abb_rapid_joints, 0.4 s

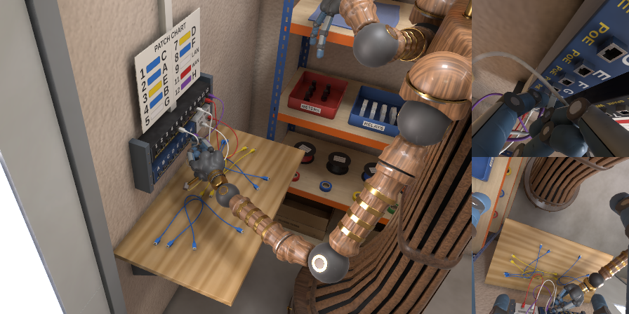R joints -72 104 57 136 -132 -113 -138, 355 -166 592, -19 15 -97, 43 90 5, 195, tips 0 -110 179, 109 0 179, 0 109 179, -109 0 179. L joints 69 36 -101 93 -26 14 -43, 779 86 212, 73 -69 3, 66 71 26, 0, tips 0 -21 146, 12 -5 180, 0 24 104, -13 2 181. Torso joints 479. Base. Camera 266 1226 1254, 22 -72 -66, -94 -34 5
T_ROB_R: MoveAbsJ [-72.4,103.8,57.3,136.2,-131.9,-112.7,-138.2], vmax, fine, tool0;
T_ROB_R: g_MoveTo 195.4;
T_ROB_R: Set_thumb [0.0,-109.7,178.9];
T_ROB_R: Set_index [109.4,0.0,179.0];
T_ROB_R: Set_middle [0.0,109.5,179.0];
T_ROB_R: Set_ring [-109.4,0.0,179.0];
T_ROB_L: MoveAbsJ [69.5,36.4,-101.3,92.6,-26.5,13.8,-43.4], vmax, fine, tool0;
T_ROB_L: g_MoveTo 0.0;
T_ROB_L: Set_thumb [0.0,-21.2,145.9];
T_ROB_L: Set_index [11.7,-4.6,180.0];
T_ROB_L: Set_middle [0.0,24.4,104.4];
T_ROB_L: Set_ring [-13.2,2.2,181.3];
Set_torso [479.4];
Set_base [0.0,0.0,0.0];

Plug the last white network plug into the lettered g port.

T_ROB_R: Set_thumb [0.0,-109.6,178.9];
T_ROB_R: Set_middle [0.0,109.4,179.0];
T_ROB_L: MoveAbsJ [70.8,33.8,-101.2,93.5,-28.5,12.0,-46.3], vmax, fine, tool0;
T_ROB_L: Set_thumb [0.0,-25.9,139.8];
T_ROB_L: Set_index [-1.1,-2.6,173.0];
T_ROB_L: Set_middle [0.0,25.4,111.3];
T_ROB_L: Set_ring [2.5,0.7,172.7];
Set_base [0.2,0.0,0.0];
